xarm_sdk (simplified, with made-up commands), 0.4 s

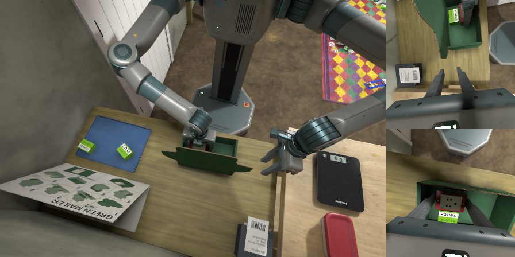R 605 2 30, 0 0 -100, -11 99 0, 95. L 649 272 172, 17 -22 -96, -98 -16 -14, 40. Base. Camera 897 99 896, -39 -16 -91, -32 95 -3
right.set_servo_cartesian([604.6, 2.2, 29.6, 179.9, -0.2, -173.4])
right.set_gripper_position(632)
left.set_servo_cartesian([648.8, 271.6, 171.6, -172.0, -13.8, -82.6])
left.set_gripper_position(265)
base.move(0.0, 0.0, 0.0)

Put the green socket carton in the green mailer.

right.set_servo_cartesian([604.6, -7.0, 91.8, 179.9, -0.1, -173.5])
left.set_servo_cartesian([648.7, 271.4, 171.7, -172.0, -13.8, -82.6])
